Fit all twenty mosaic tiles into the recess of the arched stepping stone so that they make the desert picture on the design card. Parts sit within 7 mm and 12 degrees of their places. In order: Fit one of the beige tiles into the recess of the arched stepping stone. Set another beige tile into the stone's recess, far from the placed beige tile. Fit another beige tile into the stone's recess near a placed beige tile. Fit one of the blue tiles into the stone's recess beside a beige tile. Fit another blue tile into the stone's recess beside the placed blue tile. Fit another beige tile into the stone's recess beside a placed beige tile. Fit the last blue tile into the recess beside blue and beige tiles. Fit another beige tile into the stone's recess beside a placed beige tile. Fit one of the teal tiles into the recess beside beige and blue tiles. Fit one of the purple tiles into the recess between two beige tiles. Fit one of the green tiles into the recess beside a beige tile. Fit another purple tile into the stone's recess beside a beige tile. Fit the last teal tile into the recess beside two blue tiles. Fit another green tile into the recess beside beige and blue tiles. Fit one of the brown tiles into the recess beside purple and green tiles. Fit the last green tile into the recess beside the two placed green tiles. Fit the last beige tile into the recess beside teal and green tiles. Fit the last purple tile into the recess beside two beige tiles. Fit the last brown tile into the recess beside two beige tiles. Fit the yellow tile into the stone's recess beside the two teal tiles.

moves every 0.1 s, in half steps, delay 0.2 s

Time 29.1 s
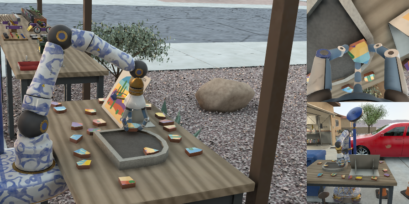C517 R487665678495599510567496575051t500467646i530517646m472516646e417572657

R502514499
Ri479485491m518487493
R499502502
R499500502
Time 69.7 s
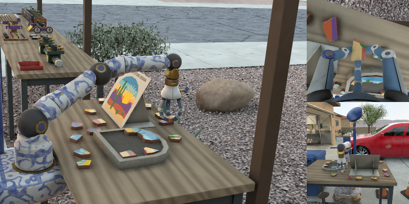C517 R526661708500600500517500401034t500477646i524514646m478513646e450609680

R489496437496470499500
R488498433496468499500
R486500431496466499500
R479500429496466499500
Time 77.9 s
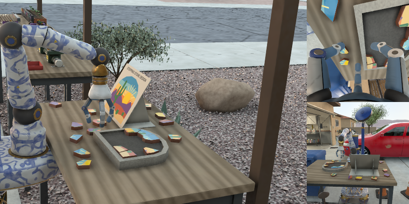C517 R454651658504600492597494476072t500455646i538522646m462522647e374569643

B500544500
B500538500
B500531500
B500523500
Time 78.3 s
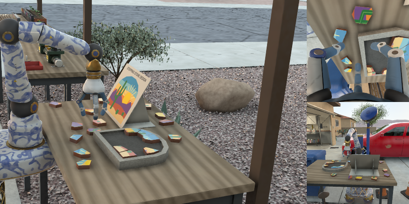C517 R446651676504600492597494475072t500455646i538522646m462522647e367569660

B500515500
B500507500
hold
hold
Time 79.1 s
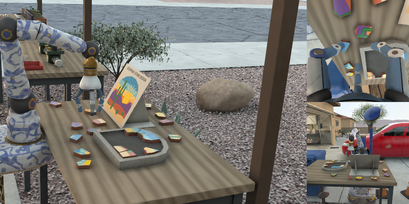C517 R442651684504600492597494475072t500455646i538522646m462522647e364569667

R492500492502508499500
R488500487502514499500
R482502480504520501500
R476502473506526500500
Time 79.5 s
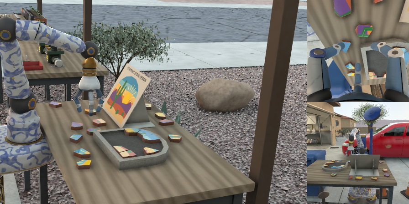C517 R441651682504600492595494470072t500455646i538522646m462522647e362569665

R470502467506532500500
R467504463506534500500
R468512465505534503500
R471520469505532503500e475508490
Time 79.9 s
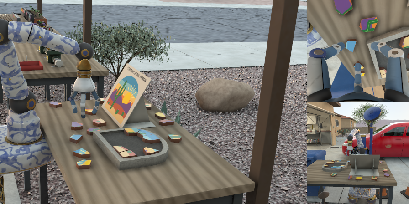C517 R435652675502600496586496450072t500455646i538522646m462522647e356571662

R476532473505526503500
R482544480502518501500
R489546489501512502500
R495540495500506500500
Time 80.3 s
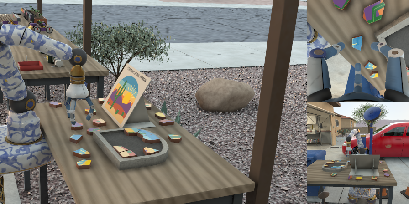C517 R430658670500600500575500434072t500455646i538522646m462522647e352572661

R499526496
R499514498
hold
hold
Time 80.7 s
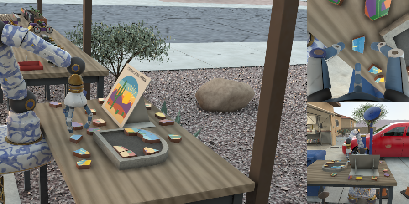C517 R429664669500600500574500432072t500455646i538522646m462522647e354571663

R500500500
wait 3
R500510500t500505500i496498500m504497500
R500522500
R502534499502500499500t500505500i496498500m504497500e517496502
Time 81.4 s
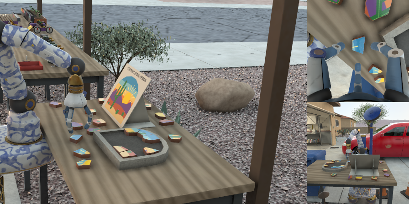C517 R429665669500600500574500432072t500456646i538522646m462522647e354571663

R502538499t500505500i496497500m505497500e521496502
R502536499t500505500i496497500m505498500e521494507
R500530500t500505500i496497500m505498500
R499520498t500505500i496498500m505497500
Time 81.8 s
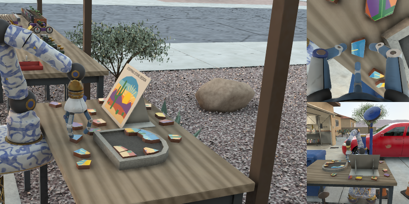C517 R430672669500600501574500432060t500462647i533519647m467519647e359570664

R500510500t500505500i496498500m505497500
Rt500505500i496498500m505497500
R500500500t500505500i496498500m505497500
Rt500505500i496498500m505497500
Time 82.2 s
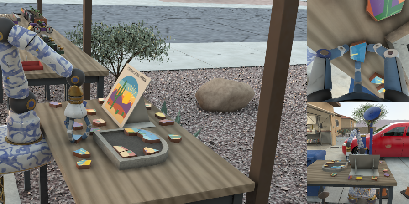C517 R430676669500600501574500432047t500469647i528516647m473516647e361570666

Rt500501499i499499499m502499499
Rt500507498i491494497m510494496
Rt500514494i483490492m517490491
R500500500t500518493i478487490m521488489
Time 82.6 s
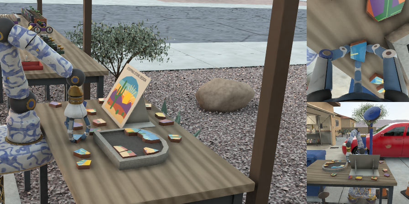C517 R430676669500600501574500432043t500471647i527515647m476514647e361570665

Rm519489490
Rm518489491
R500496500
R500490500
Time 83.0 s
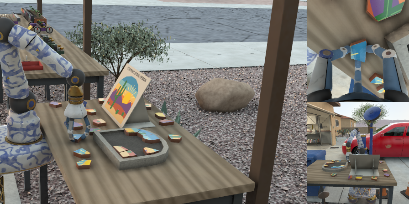C517 R430676669500600501574500432038t500473646i525515646m478513645e361570665

R500478500
R502464499
R508448498
R515438496e484508486
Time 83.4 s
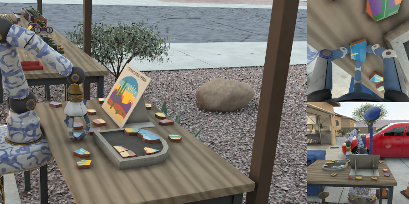C517 R430671668500600500574500432038t500473646i525515646m478513645e358570664

R531444494500496500500e504502493
R543460490501494498500i480486490m518490492
R551478488501494498500
R552492486499494498500
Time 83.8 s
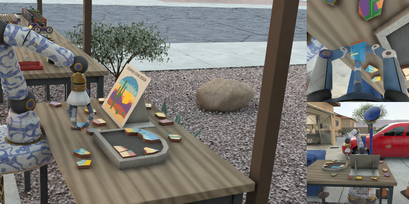C517 R435660667501600501575500434038t500473646i525515646m478513645e358571663

R550498486499494498500
R545498490499494498500
R539498490499494498500
R539500491499494498500
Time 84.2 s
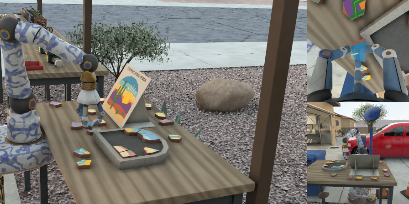C517 R446659665502600502578499437038t500473646i525514646m479513645e368569668

R541500491501494498500
R542500488501496498500
R548500487499494498500
R555500487499492496500
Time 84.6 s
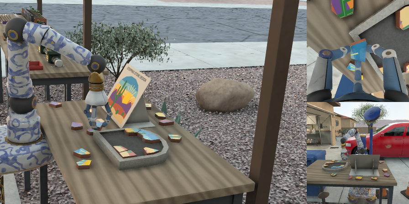C517 R454659663503600502580499440038t500473646i525514646m479513645e376570665

R562500485499492496500
R570500483501492496500
R582500480501490496500
R585500479499488496500
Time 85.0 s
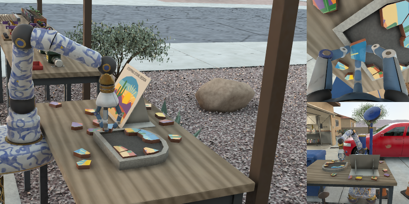C517 R467659660504600503584498445038t500473646i525514646m479513645e386575655

R587500478499488496500
R588498480500490494500
R585498479500490494500i480485490m516489492
R580498480499490496500
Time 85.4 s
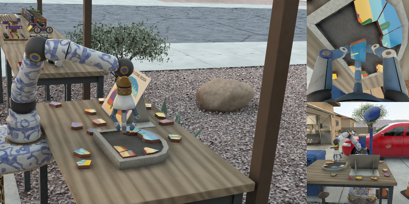C517 R485660655506600504588497452038t500473646i525514646m479513645e401585648

R574498482499490496500
R570498483498490494500
R566500484500492494500
R560502486499492496500
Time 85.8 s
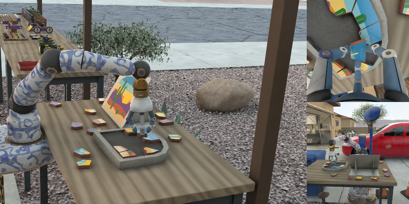C517 R501660652508600504591495459038t500473646i525514646m479512645e415596647

R551508488499494496500
R537514490499496496500
R521512494
R508508498
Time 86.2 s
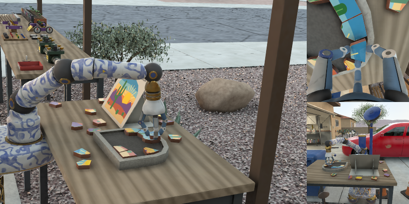C517 R512661649509599505593493463038t500473646i525514646m479512645e425604649

hold
hold
hold
Rt501517493m516490493
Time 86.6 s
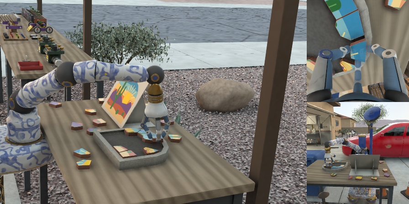C517 R513663649510599505593492463038t500473646i525514646m479512645e425605649

R500500500
hold
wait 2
R498504501502502501500
R498512501505504503500
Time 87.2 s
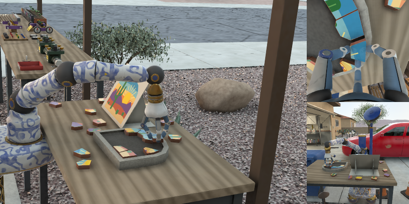C517 R513663649510599505593492463038t500473646i525514646m479513646e425605649

R500518500
R500520500
R498518501
R500514500t501518492i480485489m515490493
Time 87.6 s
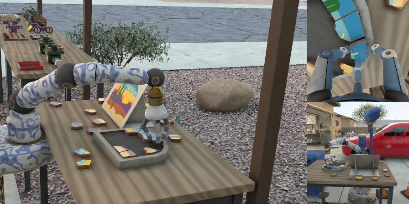C517 R513666649509599507592494461038t500473646i525514646m479513646e426606648

R501508502
R501504502
R501500502
R502500501
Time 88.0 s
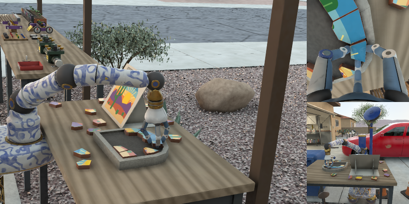C517 R513668649509599507592494461038t500473646i525514646m479513646e426607647

hold
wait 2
R500498500t500509496i489492495m507495497
R500496500t500501500i499500500m501500500
Rt500499500i501500500m499500500
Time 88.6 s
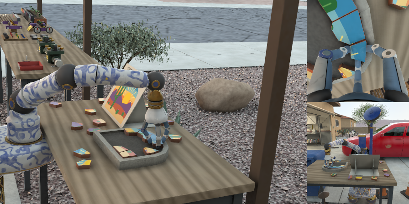C517 R513668649509599507592494461038t500472646i526514646m478513646e426607647

Rt500499500i501500500m499501500
R500496500t500498500i501500500m498501500
R500490500t500498500i502501500m498501500
R500478500t500491500i508505500m491505500
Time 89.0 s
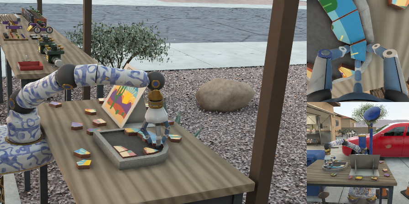C517 R513668649509599507592494461043t500470646i528515646m477514646e426607648

R497468503t500486500i512507500m486508500
R487466512t500484500i514509500m484509500
R475470523500502500500i509505500m488507500
R464478535i504503500
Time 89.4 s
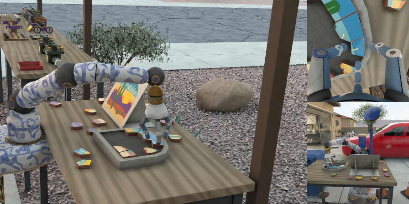C517 R512662651509599507592494461070t500456646i538522647m464521647e425605648

R454490544501502502500i501501500
R448496551499502504500e456452508
R444498554
R441498557501502502500
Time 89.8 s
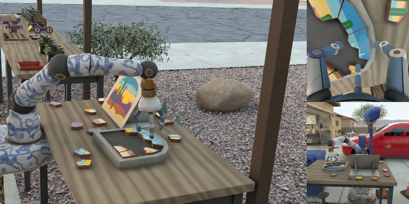C517 R503660659509599506591494460082t500451646i542524647m458525646e417595649

R436500561501502502500
R429500567499502504500
R425500574499502504500
R421498577499504504500
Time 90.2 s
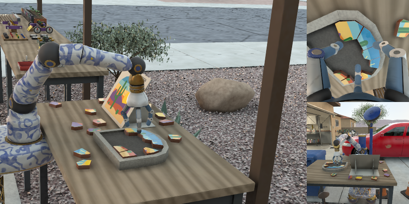C517 R490660672507600504591495459082t500451646i542524647m458525646e406585652

R420498580
R418498580501502504500
R418498580501502504500
R420498578499504504500
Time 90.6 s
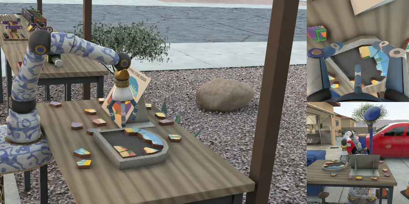C517 R473660688506600503590496457082t500451646i542524647m458525646e395576661

R423498577
R433498568501502504500
R443498557501502504500
R450498551
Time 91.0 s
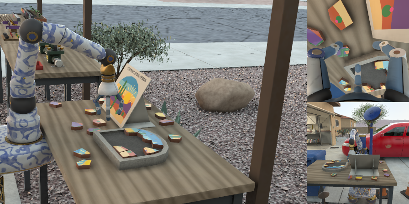C517 R457660704504600502589497455082t500451646i542524647m458525646e384569672

R451498549501500502500
R451498549501502502500
R446498554
R439498564499500502500e493502489
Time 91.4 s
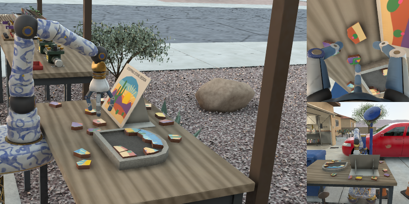C517 R446660714503600501589498454082t500451646i542524647m458525646e378567676

R433500572
R433500582499494504500
R436498592501488504500
R442498601501480504500
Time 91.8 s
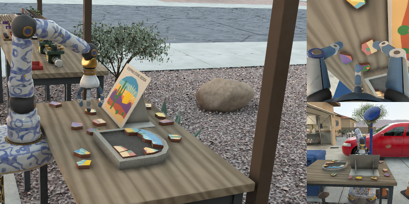C517 R432660729502600500589498455082t500451646i542524647m458525646e377567677

R452498604501472502500
R465500607501466502500
R474500604501462502500
R481498598502460501500
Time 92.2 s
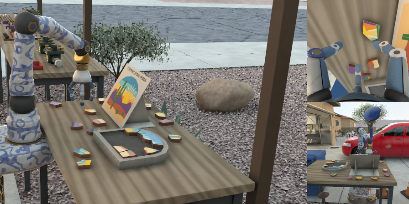C517 R422660750501600499596499472082t500451646i542524647m458525646e376565691

R486498595502458501500
R492498593502458501500e476514594
R494500593502458501500
R500500593502458499500
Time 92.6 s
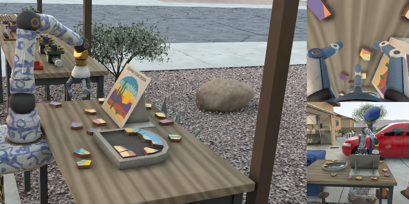C517 R418660770500600499600500500082t500451646i542524647m458525646e371567711

R512500590502460499500
R525502586502462499500
R542502578502464501500
R563502566502470501500
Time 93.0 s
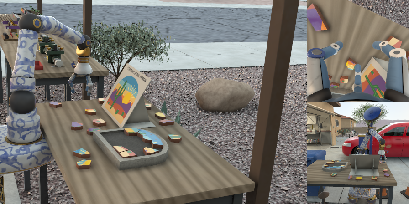C517 R420660789500600499596500529082t500451646i542524647m458525646e370573729

R579504553502476499500
R583506540502482499500
R581508530502486499500
R562512523502490499500
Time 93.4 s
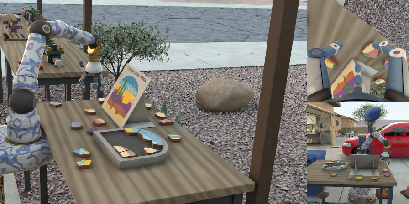C517 R434661800499600499589501546082t500451646i542524647m458525646e380582743

R543516513501492498500
R521514507
R509508502
R500504500502500499500
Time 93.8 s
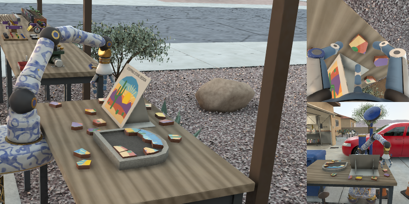C517 R444664804500600499586501551082t500451646i542524647m457525646e386588748

R500502500
hold
hold
hold
R499510498t500503500i498499500m502499500e493504506
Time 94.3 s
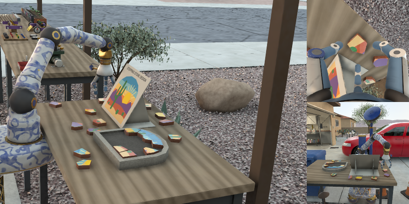C517 R444665804500600500586500551082t500451646i542524647m457525646e386588748

R498522499t500505500i496497500m504497500
R496534501t500505500
R498538501502498499500t500505500i496498500m504497500
R498536501t500505500i496498500m504498500
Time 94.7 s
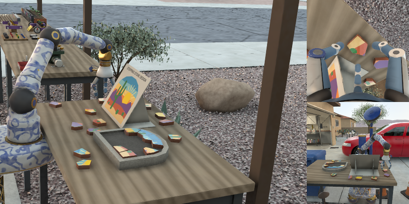C517 R443670804500600500586500551074t500456646i539522647m461522646e386589750

R498530501t500505500i496498500m504498500
R500520500t500505500i496498500m504498500
R500510500t500505500i496498500m504498500
Rt500505500i496498500m504498500
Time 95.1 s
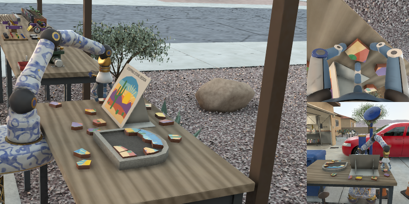C517 R443675804500600501586500552064t500461647i535520647m465520647e386590751

Rt500505500i496497500m504498500
Rt500505500i496497500m504498500
Rt500505500i496497500m504498500
Rt500501500i499500500m501499500
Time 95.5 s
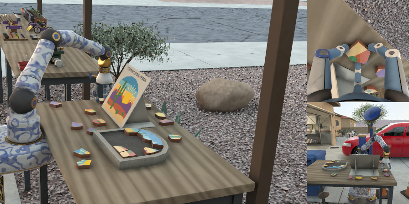C517 R443676804500600501586500552054t500467647i531518647m469518647e386590751

Rt500507498i490495497m509494497
Rt500513495i482490493m517490493
Rt500518493i477487490m523487490
hold
R499496498m522488491
R499490498
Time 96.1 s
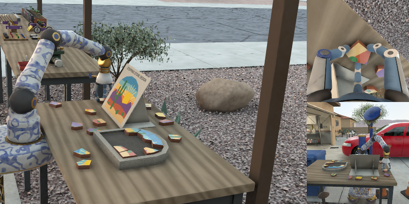C517 R443676804500600501586500552049t500470646i529516646m470517646e386590751

R500476500
R500462500
R495446495
R485436492
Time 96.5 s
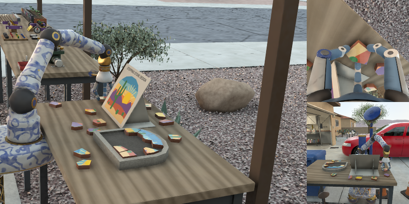C517 R443672804500600501586499552049t500470646i529516646m470517646e386589750

R469444486500498500500
R457460479
R447478467499498502500
R447492456499498502500
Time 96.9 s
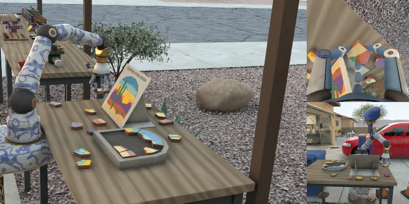C517 R437661801500600501585499552049t500470646i529516646m470517646e381583743

R459498441499496502500
R477498423e477464440
R499498405498496501500
R517498394499496502500
